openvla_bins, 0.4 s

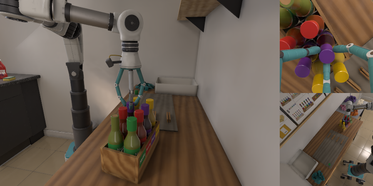R -36 45 596, -1 94 34, -11 -34 94, 30, tips 0 -21 198, 20 11 199, -18 11 199. Base. Camera 427, 1 -95 -30

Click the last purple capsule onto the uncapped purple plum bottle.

128 107 123 128 128 128 81 128 117 129 136 133 128 118 133 128 128 128 128
